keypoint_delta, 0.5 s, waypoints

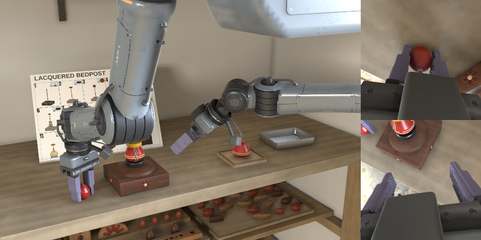R 8 426 1137, -62 71 33, 47 0 88, 94. L -275 551 1084, 0 100 0, 57 0 82, 36. Base. Camera 566, 0 30 95, 100 2 0

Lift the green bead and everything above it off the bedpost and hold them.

R500500500 L500501499521500531480501472 B500500500
